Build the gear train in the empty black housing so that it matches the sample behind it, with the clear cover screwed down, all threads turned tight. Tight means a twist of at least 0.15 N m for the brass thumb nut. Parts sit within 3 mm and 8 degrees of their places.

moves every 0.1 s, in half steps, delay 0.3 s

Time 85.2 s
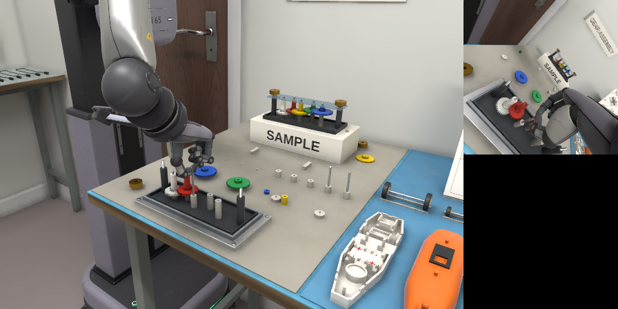C524 R484565382507600506559491580000t515532590i516545592m505537553r491536547e457465402

R499528504
R499520504
hold
hold
hold
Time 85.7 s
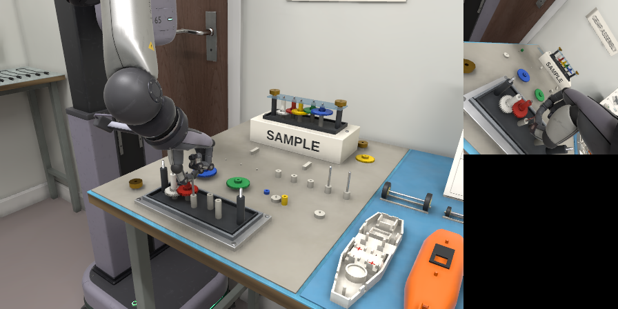C524 R484568382506600506559492580000t515532590i516545592m505537553r491536547e458467401

Ri501496498
Rt500501499i500499499
Rt500499500i500501500
Rt500497500i499502500
Rt500496500i499504500
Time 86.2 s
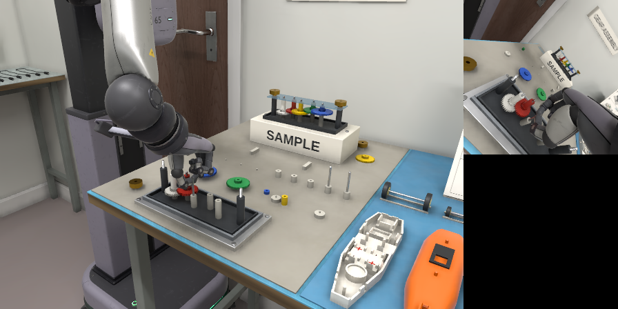C524 R484570382506600506559492580000t514532590i516545592m505537553r491536547e458469401

Rt500495500i499504500
Rt500497500i499506500m500499504r500499504
Rm500499506r500498505
Rm500499506r500498506
Rm500500505r500499505
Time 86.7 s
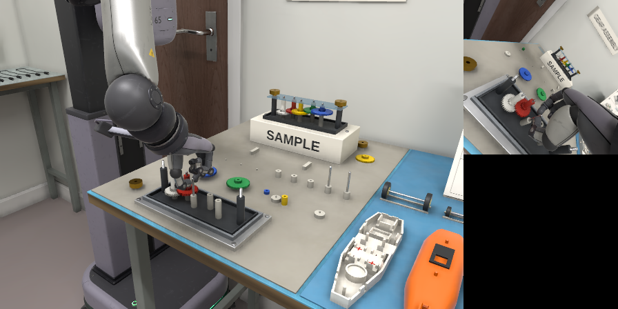C524 R484570382506600506559492580003t514528590i515549592m505537553r491536547e458468401

R500496502
R502480502r500500502
R504458503t500496500i500503499m500500502r500500501
R520428514500502500500t499488500i499512499r500500501
R540410526502506502500t498486501i498515499
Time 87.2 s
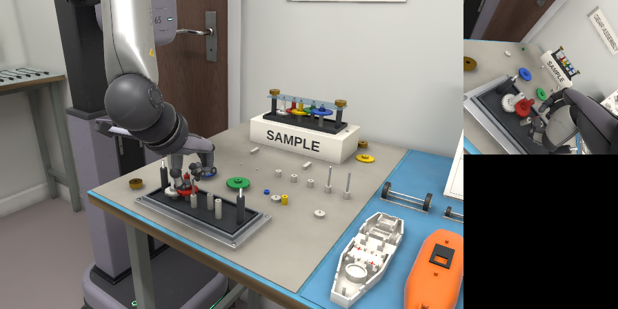C524 R484569382506600506559492580005t514527590i515553592m505536561r491534554e458468401

R570420546502512502500e519436547
R596446562503516505500t498493500i499506500e531456549
R613470571503518505500t499496500e543476549
R620482574505520507500e551488553
R624484577503520507500t501499500e551494553
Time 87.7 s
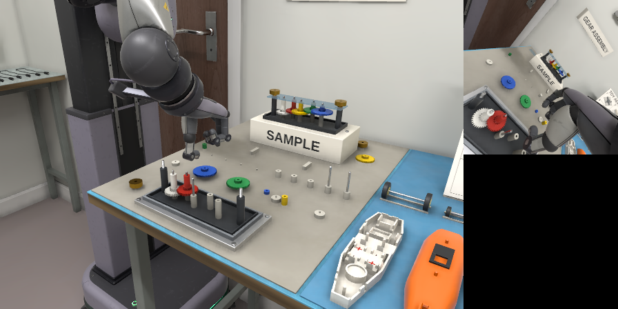C524 R492555386505600506563492578026t513513591i513567591m505536563r491534555e459458406

R624486577503520505500e550500555
R623486579503520505500e550506557
R623488579503520505500
R623488579503520505500
R624488577503520505500
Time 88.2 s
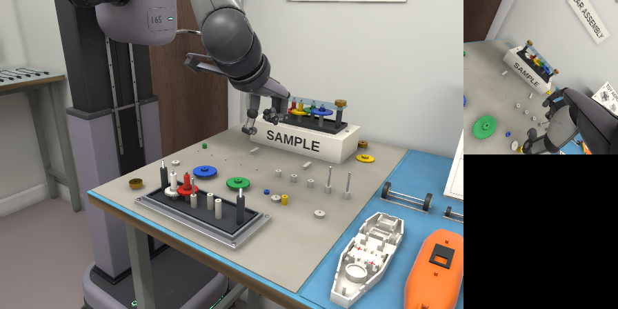C524 R514552400501600508572494569029t512511591i513568591m505536563r491534555e469455417

R622488577503520505500e546528558
R621486579503520505500e538532544
R622486577501522504500e531536530
R622486577501522504500e530546524
R622486575501520504500e532562525
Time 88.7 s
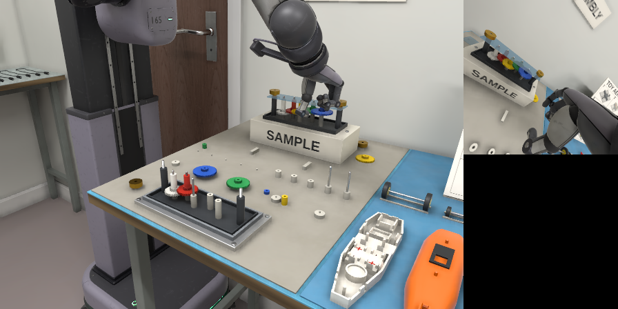C524 R543549417498599510582496557029t513511591i513568591m505536563r491534555e480459430

R616488572501520504500e533576529
R596490560501516504500e528580526
R571492544502514502500
R540494526
R518496514
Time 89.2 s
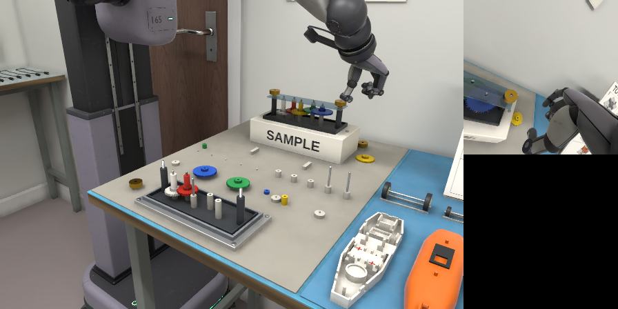C524 R568547433495599512590499544029t513511591i513568591m505536563r491534555e487470437

hold
hold
hold
hold
R500506500e500510500
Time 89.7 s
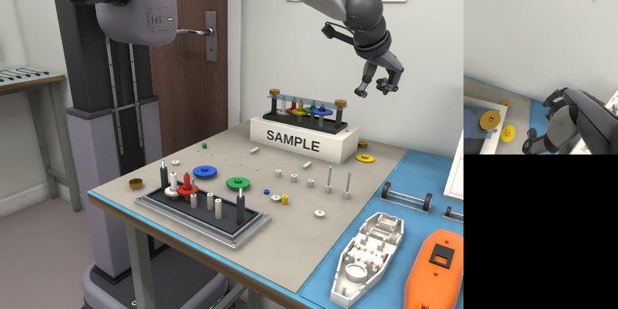C524 R575546437495599513592500540029t513511591i513568591m505536563r491534555e490479440

R500520500e498524498
R498538502e500540500
R498552502e500554500
R500564502e500564500
R500568502e500568500
R500566502e500566500
R498560500e500562500
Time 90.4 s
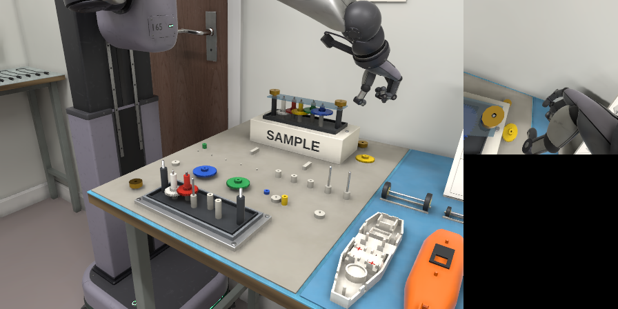C524 R575552437495599513592500540029t513511591i513568591m505536563r491534555e490485440

R498558502e500560500
R498556502e500558500
R500554502e500556500
R500546500e500550500
R500534502e498538502
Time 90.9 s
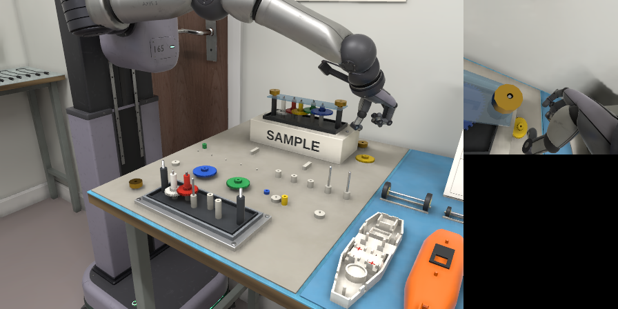C524 R575566437495599513592500540029t513511591i513568591m505536563r491534555e490498440

R498518502
hold
hold
hold
R500508502
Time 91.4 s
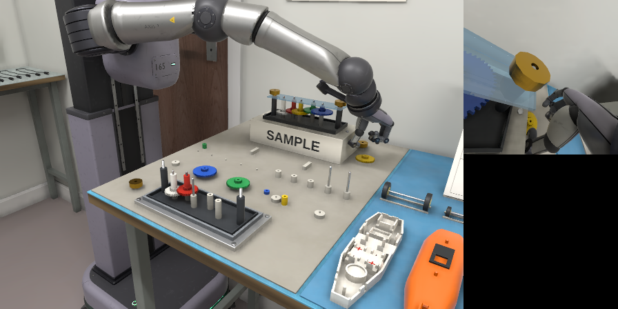C524 R575575437495599513592500540029t513511591i513568591m505536563r491534555e490508440

R500516500
R500530500
R500538500
R500538502
R500532502
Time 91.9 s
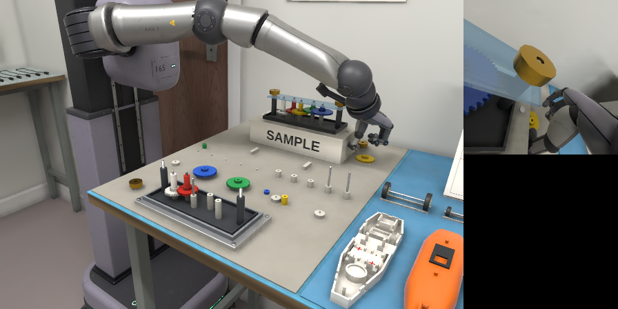C524 R575576437495599513592500540029t513511591i513568591m505536563r491534555e490509440

hold
R500508502
hold
Rt500503500i500496500
Rt501505500i501495500
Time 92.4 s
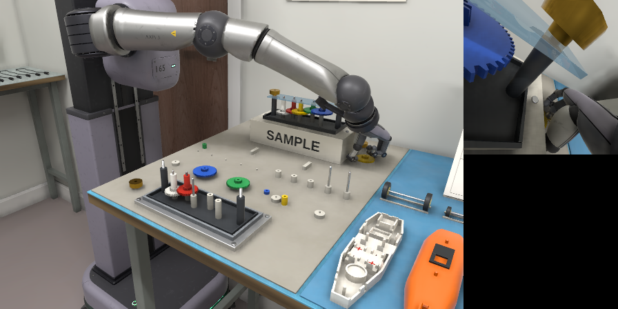C524 R575583437495599513592500540029t513510591i513568591m505536563r491534555e490515439

hold
Rt501505500i501495500
Ri500495500
Ri500495500
Rt499499500i500499500
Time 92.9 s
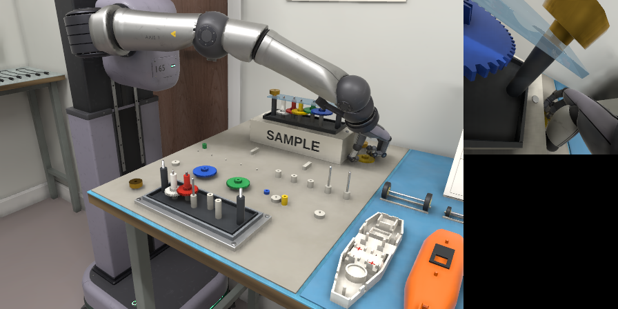C524 R575583437495599513592500540023t513514591i514564591m505536563r491534555e490515440

Rt500502500i501497499m500500498r500500498
Rt500502499m500500497
R498492500t500504499i500496499r500500497
R500482500t500504499i500495499m500500497
R500470500r500500498
R500466502t500504499i501494498m500500497r500500498
R498472502t500506499i501493498r500500498
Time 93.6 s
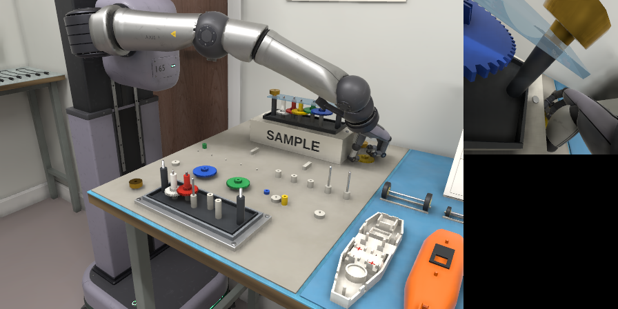C524 R575583437495599513592500540020t514516590i514561591m505536560r491534553e490515440

hold
Rt500507498i501492497m500500498r500501498
R500498502
hold
Rm500501498r500501498
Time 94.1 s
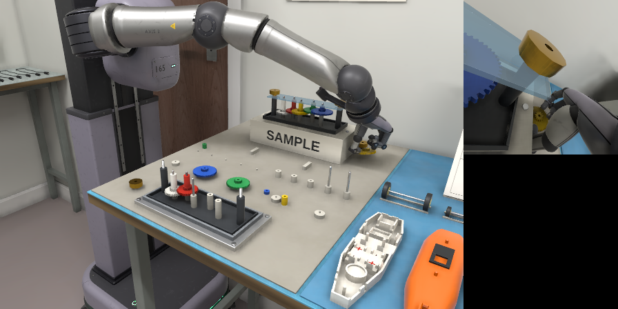C524 R575578437495599513592500540020t514516591i514561592m505536557r491534550e490511440

R500494502
R500484502e500488498
R500468502e500472498
R498452502e500452500
R498438502e500440500
R498432502e500436502
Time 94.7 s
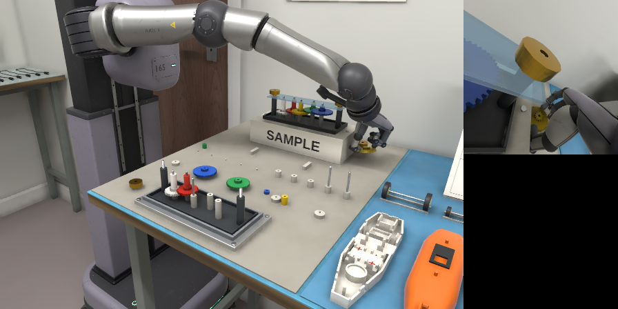C524 R575576437495599513592500540021t514516591i514561592m505537554r491536547e490510440

R498440500e500444500
R498448500e500450500
R498452502e502452498
R500448502e500450500
R500444502e500448500
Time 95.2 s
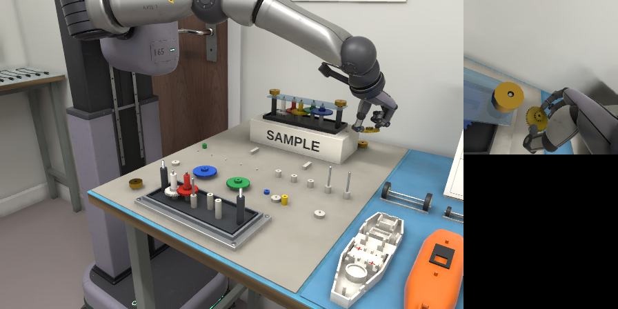C524 R575564437495599513592500540021t514516591i514561592m505537554r491536547e490499440

R500446502e500450500
R498448502e502450498
R498456502e502456498
R498470502e502466500
Re503484496
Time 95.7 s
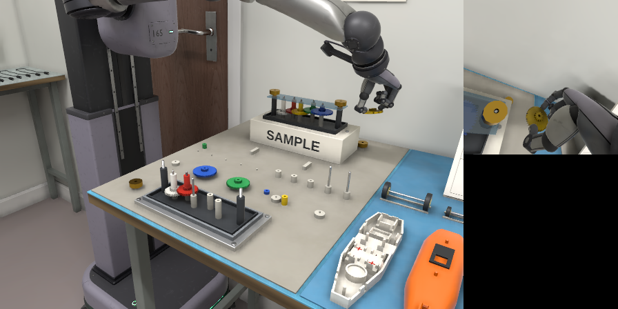C524 R575554437495599513592500540021t514516591i514561592m505537554r491536547e490488440

R500494502
hold
hold
hold
R483498493498498500500
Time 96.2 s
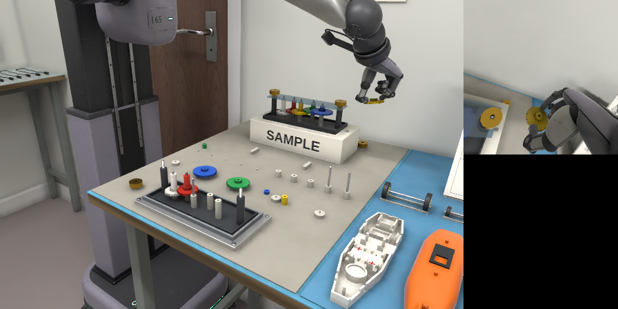C524 R575549437495599513592500540021t514516591i514561592m505537554r491536547e490482440

R465502481498494502500
R438504463500490502500
R412508448500486502500
R394510439500484500500
R384512437500482500500e454436434
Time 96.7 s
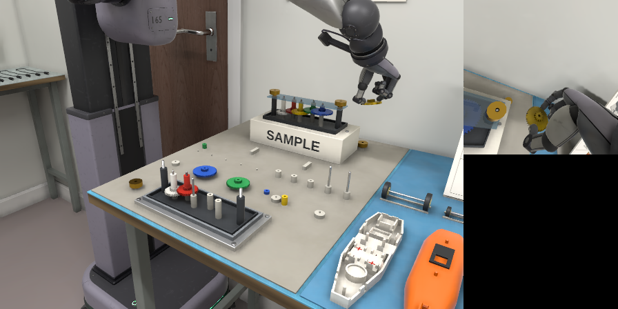C524 R572550435494599512591500542021t514516591i514561592m505537554r491536547e490479439

R382512436500480500500e450450431
R382512436500480500500e450462431
R382514434500480502500e447470437
R383514432500480502500e445476438
R383514432500480502500
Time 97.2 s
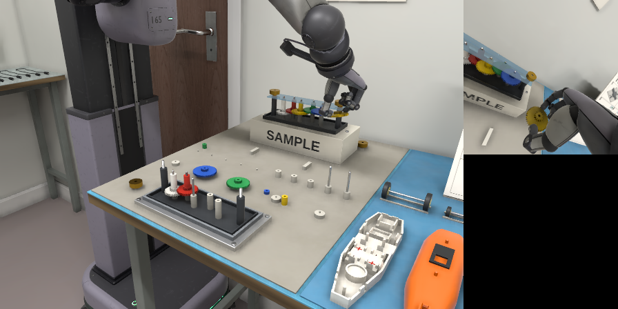C524 R550553422493599511585500552021t514516591i514561592m505537554r491536547e482466427

R383514432502480502500
R383514432502480502500
R382512434502480502500
R382514434500480502500
R382514434500482502500e461500468
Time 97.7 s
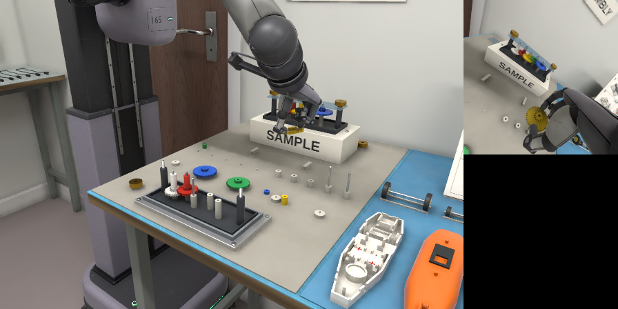C524 R526556407491599510577500564021t514516591i514561592m505537554r491536547e470461415

R383514432500482502500e472504476
R385512433500482502500e474508477
R388512435502482502500e478514477
R397514441502482502500e482520478
R423520456e489526482
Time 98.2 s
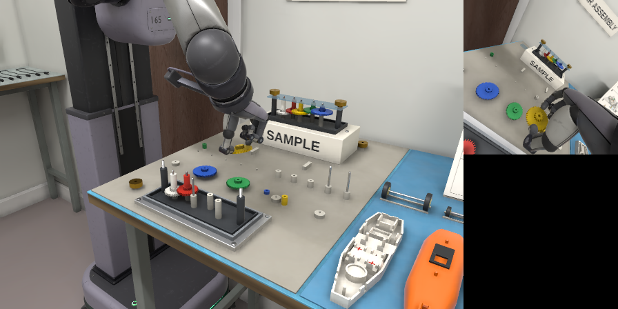C524 R501559393489599509568501574021t514516591i514561592m505537554r491536547e461460407

R450526474500492502500
R476520489
hold
hold
R500500502
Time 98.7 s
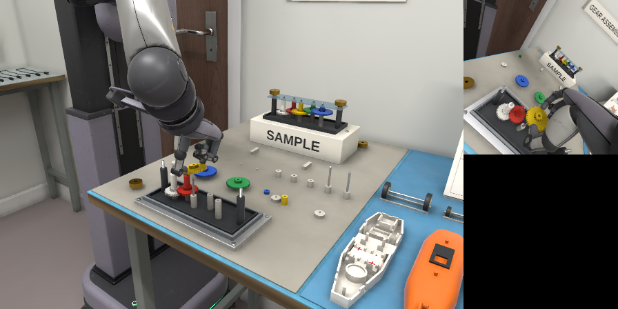C524 R484563382487599509560501580021t514516591i514561592m505537554r491536547e458464402

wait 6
R502502502500498498500
R503506505
R503508505
R502508502
R502506502
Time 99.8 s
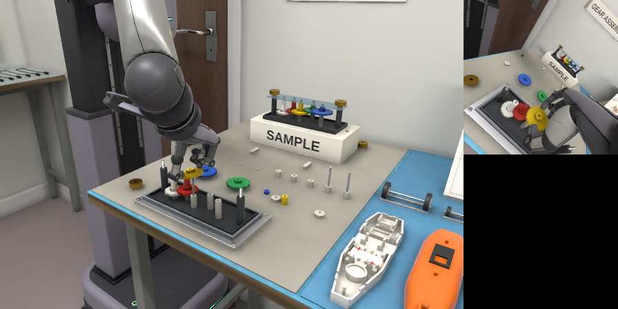C524 R483564382487599509560501580021t514516591i514561592m505537554r491536547e458466402

R500504502
R500502502
hold
hold
hold
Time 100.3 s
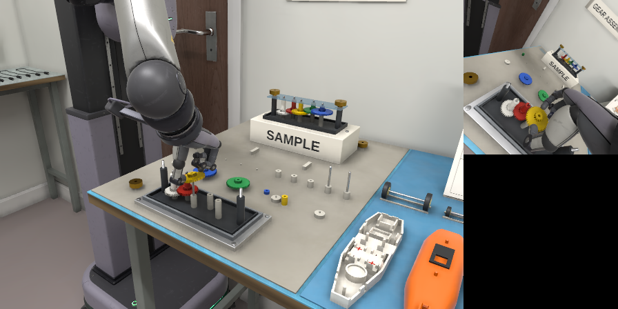C524 R483566382488599509559500581021t514516591i514561592m505537554r491536547e458467401

R502506502
R504512501
R504524501
R502532500
R502534500
R500530502
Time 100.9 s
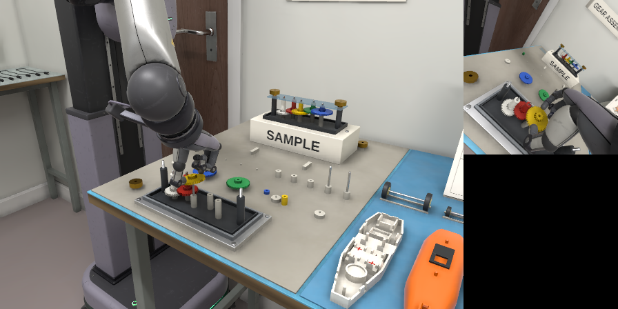C524 R484567382488599509559500581021t514516591i514561592m505537554r491536547e458468401

R500518502
R500508502
hold
hold
hold
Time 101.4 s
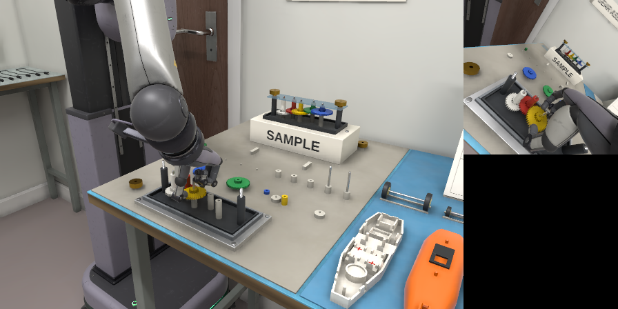C524 R484574382488599509559500581021t514516591i514561592m505537554r491536547e459474400

Rt500504499i501496499
Rt501500500i500499500
Rt500498500i500502500
Rt499497500i499503500
Rt498495500i499505500
Ri499506500m500499504r500499503
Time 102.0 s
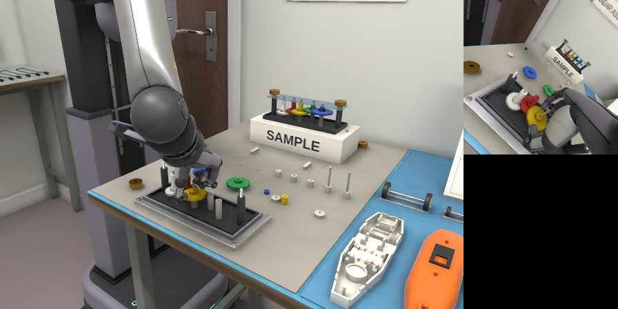C524 R484574382488599509559500581021t514516591i514561592m505537554r491536547e459474400

Rm500500505r500499504
Rm500500505r500499505
Rm500500505r500499505
hold
R502490502m500500503r500500503
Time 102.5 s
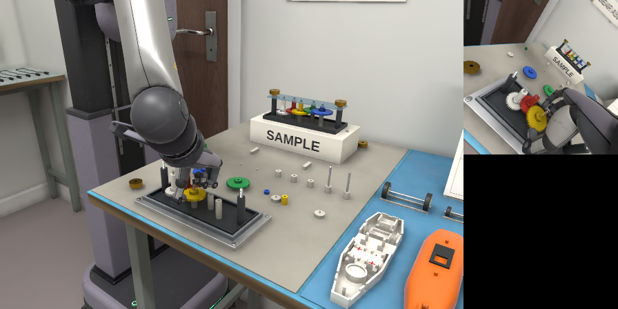C524 R484574382488599509559500581028t513511591i513567592m505536557r491535550e459474400

R504478503
R521468506498502498500t501510500i501492500r500500501
R551470512497504495500t502513500i502488500
R580478516495506493500t502508500i501495500e521492516
R604492520494506491500t500501499i500499499m500500499r500500499e529508518
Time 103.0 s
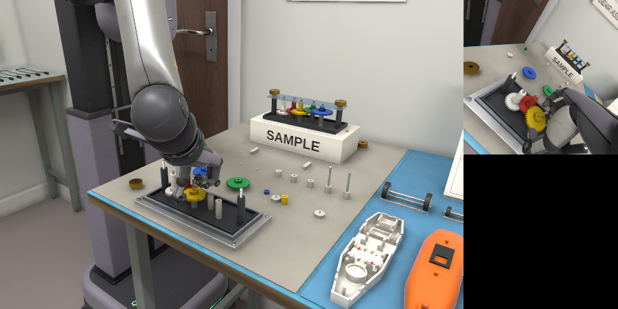C524 R484573382488599509559500581029t512510591i513568592m505537562r491534555e459473400

R616502521492506490500t499495499i500497499m500500501r501500500e535520521
R620510521490508490500t500503500i500495500r501500500
R618510523490508488500t500498500i501496500m500499500r499500500
R610510521492508488500t500501500i500498500m499500500r499500500
R592514520494506491500t501502500m500500499
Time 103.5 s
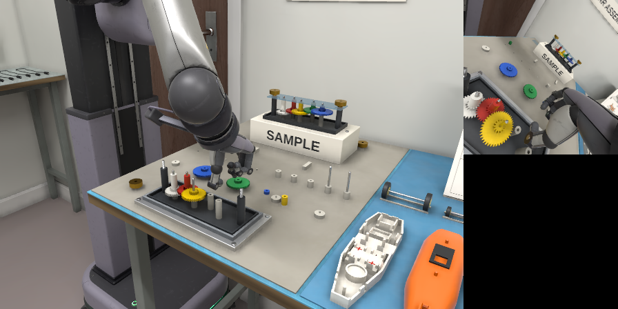C524 R500570384493600506562500579017t514519591i514560591m505537562r492534555e464472404

R562522514495504493500t500502499i500497499
R535522509t501503500i500499500
Rt500501499i500498500
R504506503t500504499i500497499m500500499r500500499
Rt500501500i500501500m500500501r501500500
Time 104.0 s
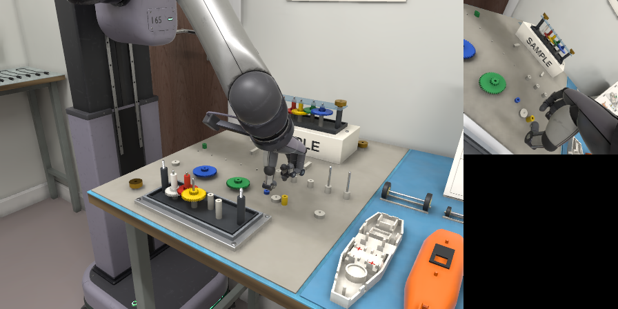C524 R522573388499600500565500576013t514521591i514556591m505536562r491534555e472480409

hold
R500498502r500500501
R500500502
R500510502
R500524502
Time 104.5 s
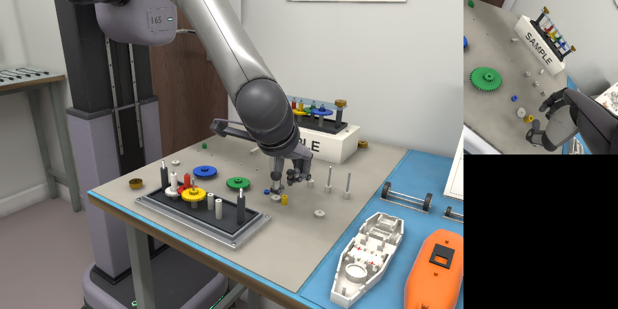C524 R524575388500600500566500575010t514523590i515555591m505536562r492534555e472483409

R500534502
R500536502
R500526502
hold
hold
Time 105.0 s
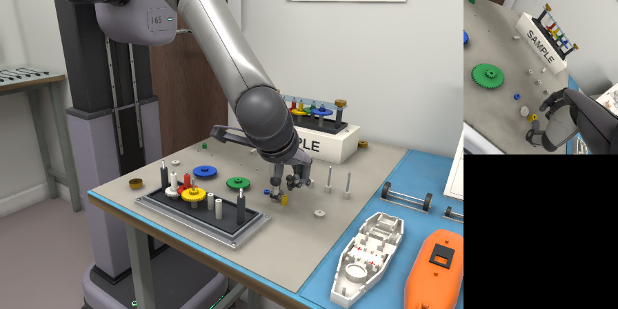C524 R524578388500600500566500575011t514523590i515556591m505536563r491534556e472486409

Rt500504500i500496500
Rt500505500
Ri500496500
Ri500495500
hold
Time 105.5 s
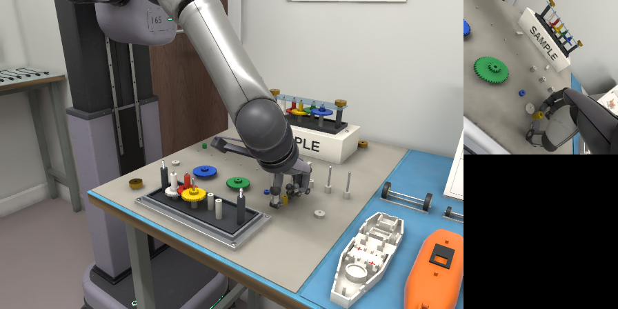C524 R524582388500600500566500575010t514523590i515555591m505536563r491534556e473490409

Rt500501500i500495500
Rt500498500i500499500
Rt500500499i500498499m500500499r500500499
Rt501502498i501497498m500500497r500500497
R500492502
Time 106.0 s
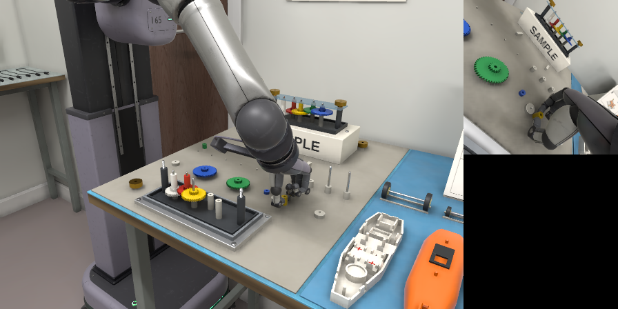C524 R524582388500600500566500575003t514527591i515549592m505536563r491534556e473490409

R500486502t501504499i501496499m500500497
R500478502m500500497r500500498
R500474502t500504499r500500498
R499480504t500504499m500500497r500500498
Ri500496498r500500498
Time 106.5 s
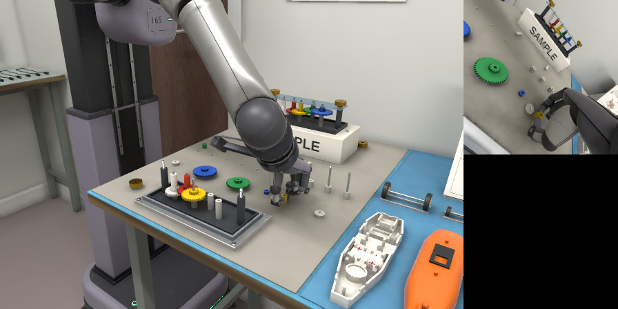C524 R524581388500600500566500575002t515527590i516547591m505537560r491534553e473489409

Rt500504499m500500497r500501498
hold
hold
R482490499
R460482496500498498500m500501500r500501499e481466482
